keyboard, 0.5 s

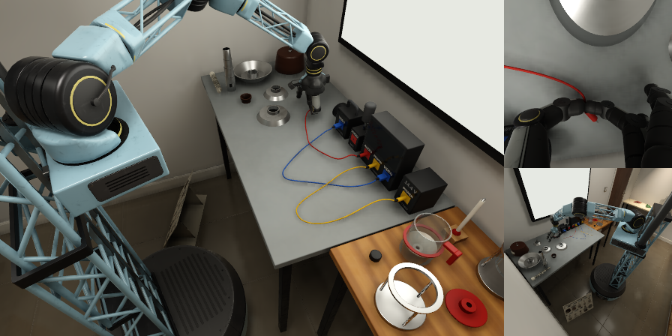R 213 736 1052, 5 100 8, -14 -7 99, 0, tips 0 -16 158, 30 104 171, 0 4 160, -30 104 171. Base. Camera 1562, -4 72 69, 100 6 0

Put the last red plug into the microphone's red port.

> d6 f19 w5 e13 index 0 5 -3 ring 0 5 -3
